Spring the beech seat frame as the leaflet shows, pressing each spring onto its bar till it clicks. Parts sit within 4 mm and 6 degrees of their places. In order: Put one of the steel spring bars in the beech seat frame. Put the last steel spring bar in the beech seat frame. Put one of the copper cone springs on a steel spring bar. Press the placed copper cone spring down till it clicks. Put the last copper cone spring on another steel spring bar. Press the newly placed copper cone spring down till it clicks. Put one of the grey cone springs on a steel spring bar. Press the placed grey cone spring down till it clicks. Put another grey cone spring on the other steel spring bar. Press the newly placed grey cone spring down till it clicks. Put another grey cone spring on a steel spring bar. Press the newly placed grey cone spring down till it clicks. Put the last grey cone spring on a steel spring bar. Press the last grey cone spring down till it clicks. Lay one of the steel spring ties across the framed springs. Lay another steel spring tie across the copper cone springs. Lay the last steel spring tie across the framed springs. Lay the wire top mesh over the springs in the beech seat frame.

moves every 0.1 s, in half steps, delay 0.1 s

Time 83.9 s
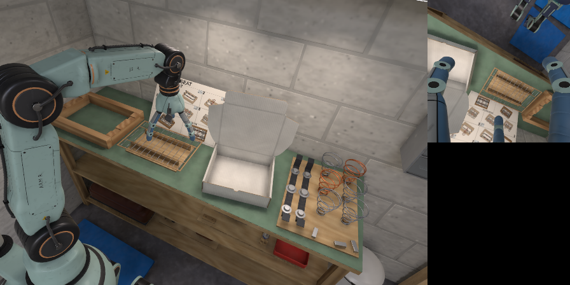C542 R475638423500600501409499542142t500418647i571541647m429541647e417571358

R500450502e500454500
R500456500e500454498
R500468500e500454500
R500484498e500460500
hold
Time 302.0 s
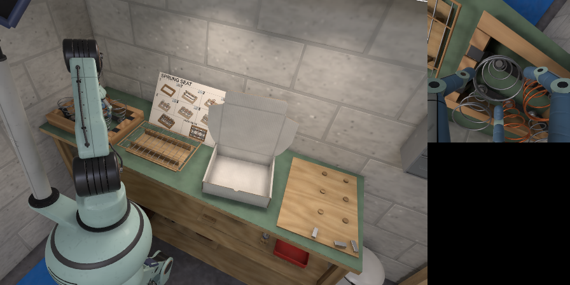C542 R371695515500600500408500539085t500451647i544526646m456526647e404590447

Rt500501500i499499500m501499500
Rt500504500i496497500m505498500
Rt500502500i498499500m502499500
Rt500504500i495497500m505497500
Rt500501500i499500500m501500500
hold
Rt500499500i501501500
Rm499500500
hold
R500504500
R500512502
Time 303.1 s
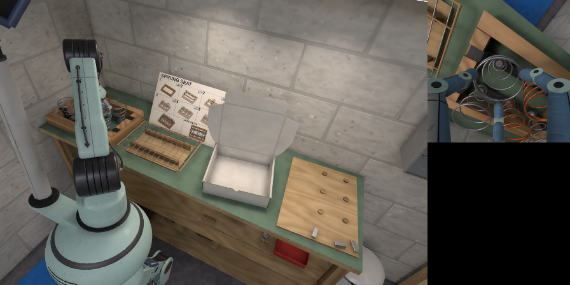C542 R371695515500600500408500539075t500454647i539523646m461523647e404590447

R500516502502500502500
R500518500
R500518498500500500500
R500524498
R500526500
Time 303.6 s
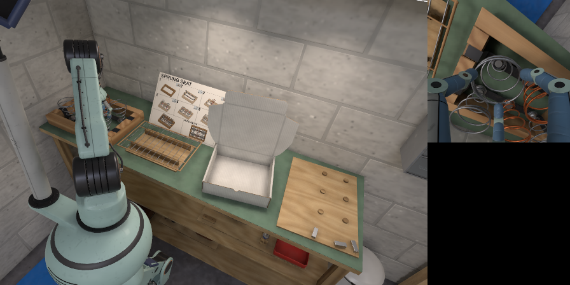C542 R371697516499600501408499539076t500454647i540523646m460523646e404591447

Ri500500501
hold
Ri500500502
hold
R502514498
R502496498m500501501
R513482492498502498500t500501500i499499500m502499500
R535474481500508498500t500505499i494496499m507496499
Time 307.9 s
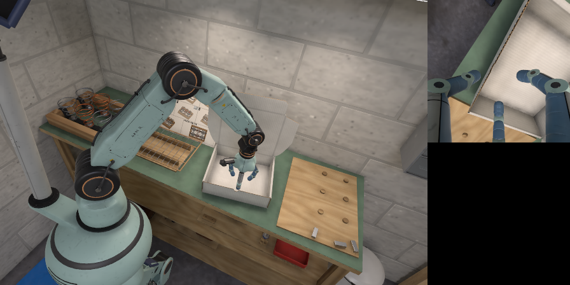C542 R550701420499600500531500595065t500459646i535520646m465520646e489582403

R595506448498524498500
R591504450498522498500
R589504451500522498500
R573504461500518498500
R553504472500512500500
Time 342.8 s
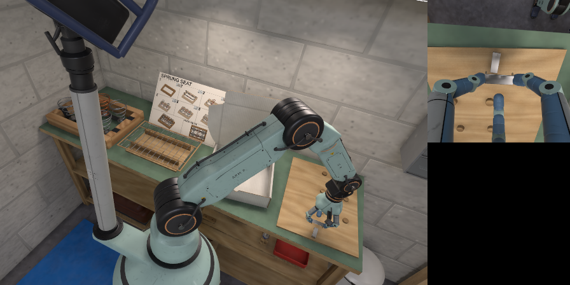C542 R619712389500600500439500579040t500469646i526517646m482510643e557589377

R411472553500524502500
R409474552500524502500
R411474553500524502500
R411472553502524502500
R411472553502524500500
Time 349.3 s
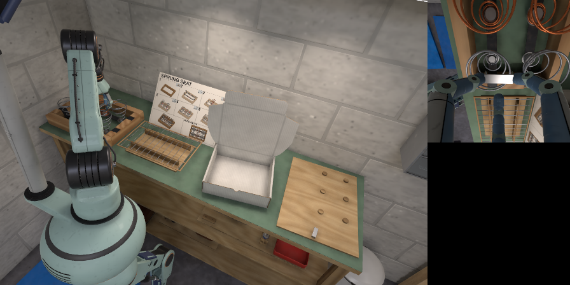C542 R372689521500600500582501558040t500469646i527516646m482510643e401585451

B500521500
B500518500
B500515500
B500512500
B500508500
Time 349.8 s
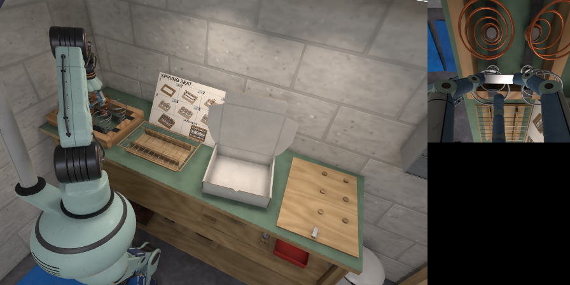C542 R364689525499600500582501558040t500469646i527516646m482510643e393585454

hold
hold
hold
R491500517
R478500537
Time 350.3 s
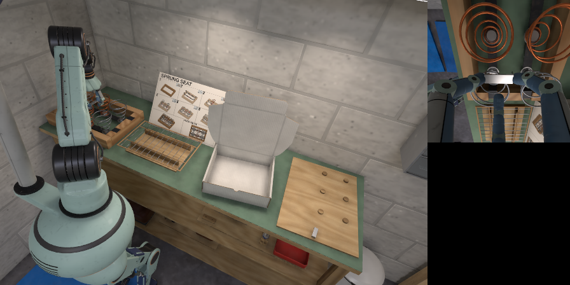C542 R363689526499600500582501558040t500469646i527516646m482510643e392585455

R465502557
R461504567
R472516550
R484524526502500498500
R494516509
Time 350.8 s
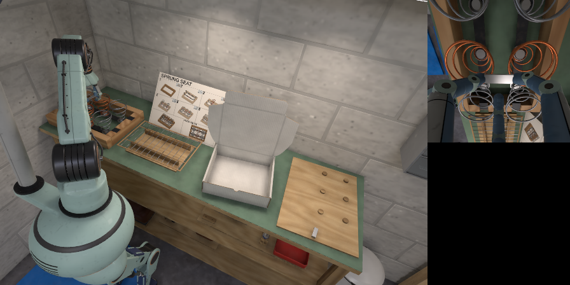C542 R355691539500600499582501558040t500469646i527516646m482510643e386598463

R500506502502500500500
hold
R500500500
hold
R498510502500498500500
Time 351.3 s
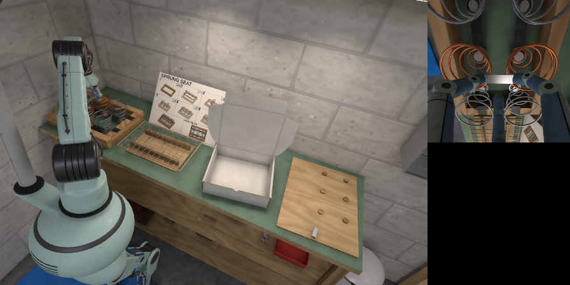C542 R354693540500600500582500558040t500469646i527516646m482510643e385599464

R498522502500496500500
R500526502
R500522500
R500520500
R500518500
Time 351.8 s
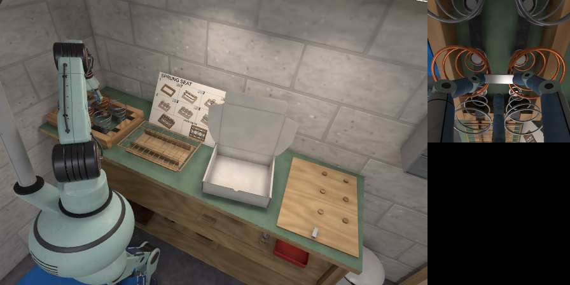C542 R354698540500600500581500559040t500469646i527516646m482510643e385602466

R500510500
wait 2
Rt500506498i494493497
Rt500502499i498497499
Rt500499500i501500500m499501500
Rt500497500i503501500m497502500
Rt500495500i504502500m495503500
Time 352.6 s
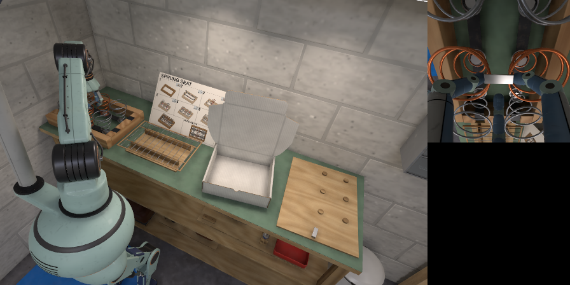C542 R354700540500600500581500559042t500467646i528517646m482511643e385603466

Rt500494500i506503500m490506502
Ri504502500m489506502
Rt500499500i502500500m491505502
R500496500m494503502
R500482500
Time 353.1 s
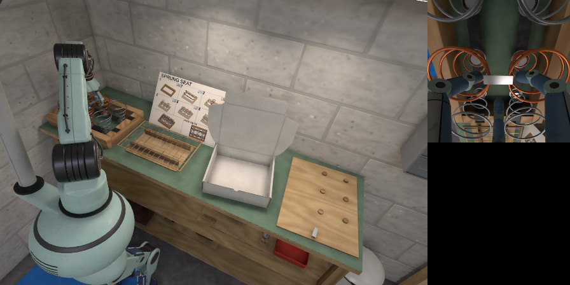C542 R354700540500600500581500559059t500462646i533519646m469518646e384603466

R504466499t500497500i502502500m495503501
R521464485
R543472472
R567484458
R585498447
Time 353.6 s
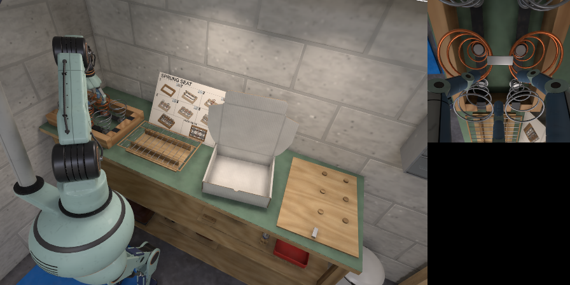C542 R361692536500600501581500559065t500459646i535521646m465520647e388596463

R592504440
R592504440
R591504439
R590504441498502500500
R590504443
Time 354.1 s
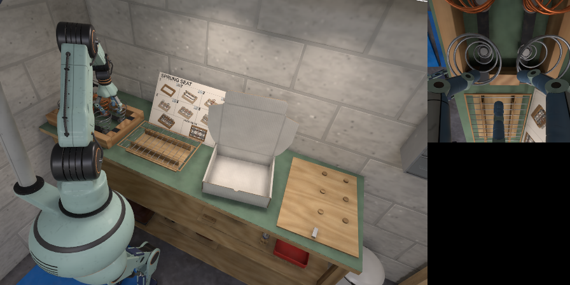C542 R386694520500600501581500559066t500459646i535521646m465520647e401580453

R592504442
R591504439
R591504439
R590504441
R590504441
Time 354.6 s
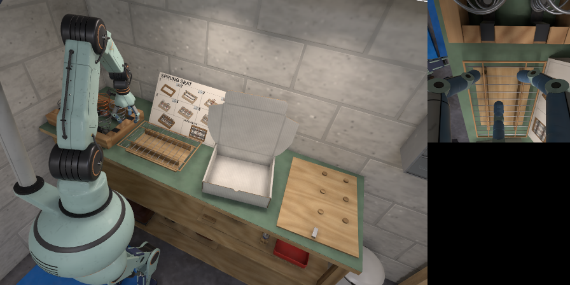C542 R411695504499600501581500558066t500459646i535521646m465520647e413572443

R592504442
R590504441498502500500
R590506443
R590504443
R590504441
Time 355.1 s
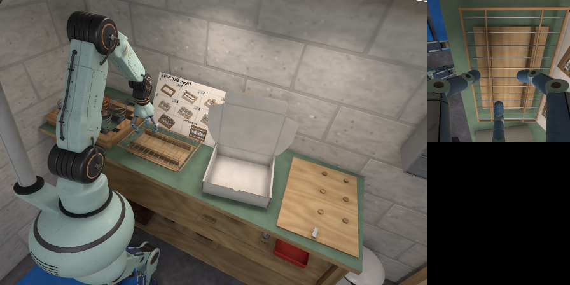C542 R436696489499600500582501557066t500459646i535521646m465520647e422567435

R590504441
R590506443
R590506441
R590504441
R592504442498502498500
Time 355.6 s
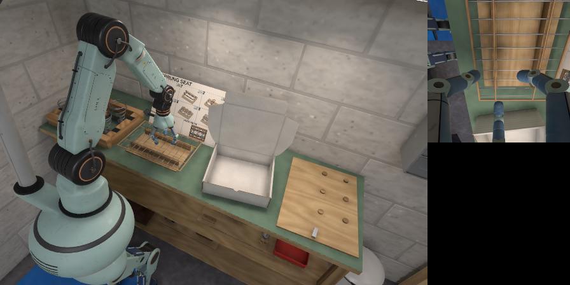C542 R461697473499600501582500557066t500459646i535521646m465520647e432566428

R590506443
R592506442
R592504442
R592504444500502500500
R592504444
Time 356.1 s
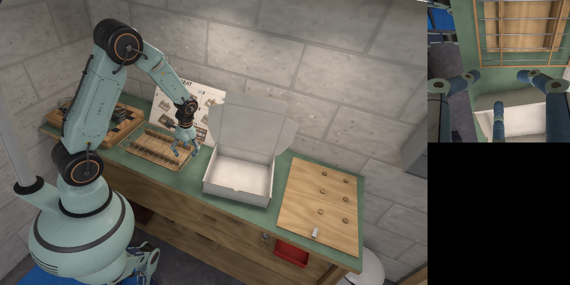C542 R486699457499600500582500557066t500459646i535521646m465520647e443568424

R592506442
R592506442
R590506443
R590506441
R592506442498502498500
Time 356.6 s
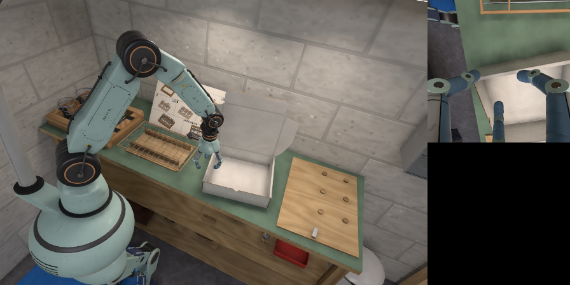C542 R512700441499600501583500556066t500459646i535521646m465520647e456573419

R592504442
R592504442
R592506442
R590506441
R590504443
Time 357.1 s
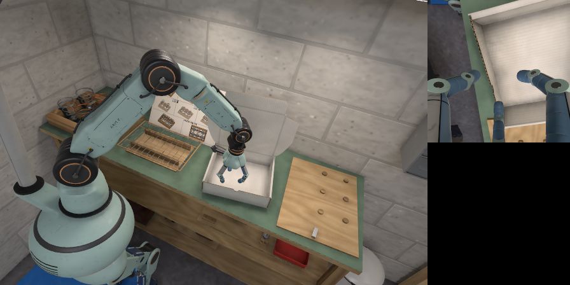C542 R537701425499600500583500556066t500459646i535521646m465520647e471582413

R590504441
R586506445498502500500
R579506450
R561504461
R539502474
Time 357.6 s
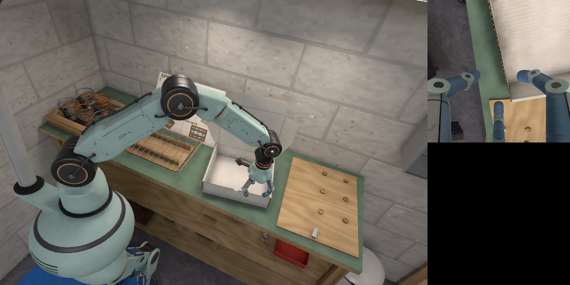C542 R561702410499600500584501555066t500459646i535521646m465520647e486597404

R518500489
R507500497500500498500
hold
hold
hold
B500498500
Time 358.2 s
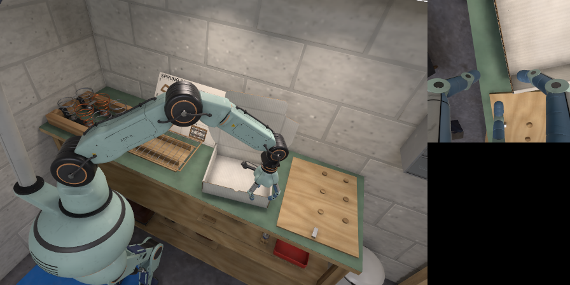C542 R564703408500600500584500555066t500459646i535521646m465520647e488599403

B500494500
B500488500
B500483500
B499479500
B499475499
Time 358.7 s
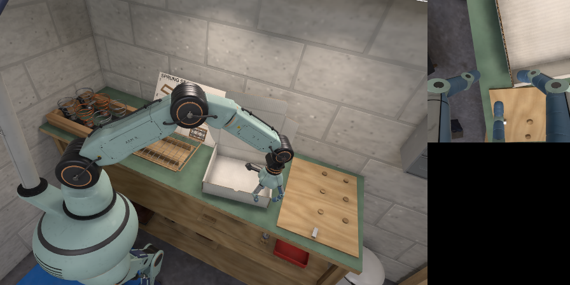C542 R569703406500600500584500555066t500459646i535521646m465520647e492599401

R500500500 B499471499
B500469500
B500467500
B499465500
B499463499
